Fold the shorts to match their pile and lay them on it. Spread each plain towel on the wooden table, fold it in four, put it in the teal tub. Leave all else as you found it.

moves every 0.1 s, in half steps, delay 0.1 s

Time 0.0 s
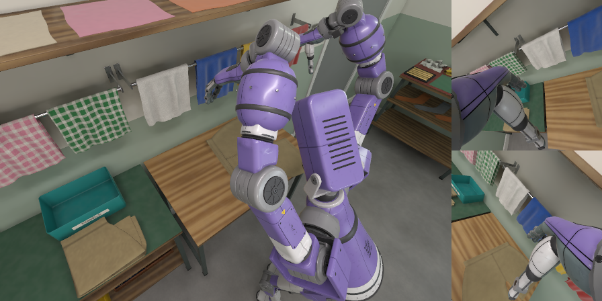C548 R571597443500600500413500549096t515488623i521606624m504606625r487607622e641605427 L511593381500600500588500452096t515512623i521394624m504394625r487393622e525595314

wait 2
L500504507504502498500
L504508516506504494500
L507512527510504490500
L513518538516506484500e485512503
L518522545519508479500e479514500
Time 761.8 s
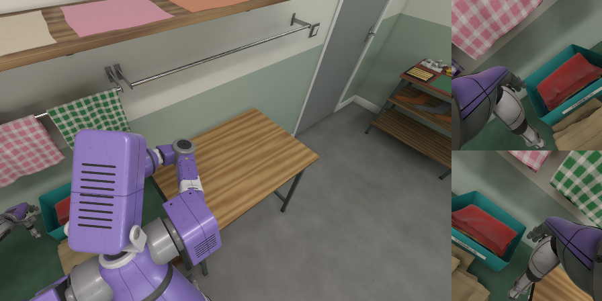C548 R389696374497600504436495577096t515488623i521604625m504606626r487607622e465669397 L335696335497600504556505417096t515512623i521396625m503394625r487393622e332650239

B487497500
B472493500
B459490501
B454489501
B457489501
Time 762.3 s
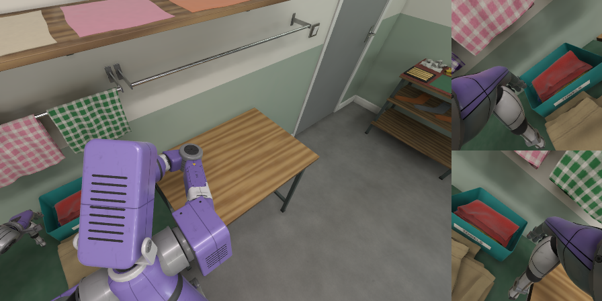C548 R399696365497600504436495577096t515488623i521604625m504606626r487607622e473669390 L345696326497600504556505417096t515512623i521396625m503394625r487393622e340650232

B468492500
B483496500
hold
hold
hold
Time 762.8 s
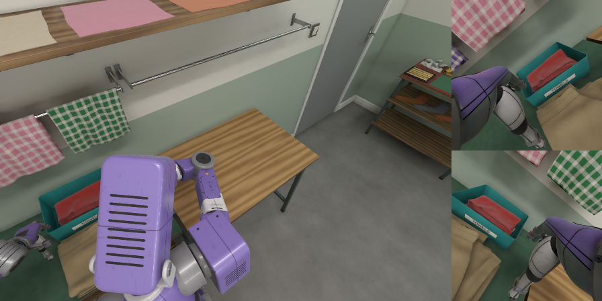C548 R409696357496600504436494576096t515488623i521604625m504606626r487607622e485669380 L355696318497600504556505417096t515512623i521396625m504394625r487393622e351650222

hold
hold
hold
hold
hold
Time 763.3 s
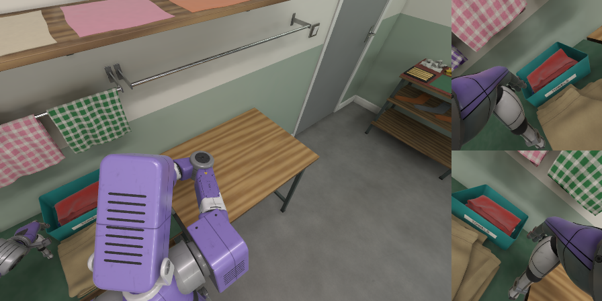C548 R408696358497600504436495577096t515488623i521604625m504606626r487607622e484669381 L354696318497600504556505417096t515512623i521396625m504394625r487393622e351650222

hold
hold
hold
hold
hold
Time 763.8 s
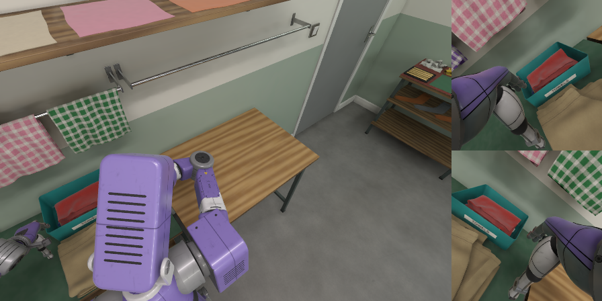C548 R408696358497600504436495576096t515488623i521604625m504606626r487607622e484669381 L354696318497600504556505417096t515512623i521396625m504394625r487393622e351650222

hold
hold
hold
hold
hold
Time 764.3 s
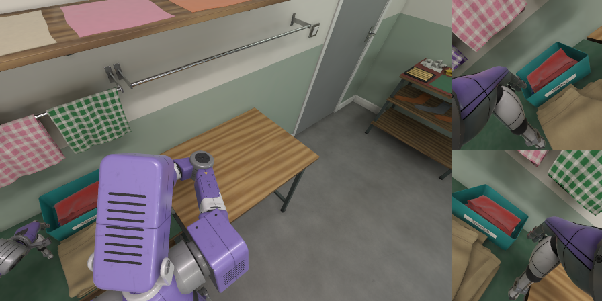C548 R408696358497600504436495577096t515488623i521604625m504606626r487607622e484669381 L354696318497600504556505417096t515512623i521396625m504394625r487393622e351650222

done
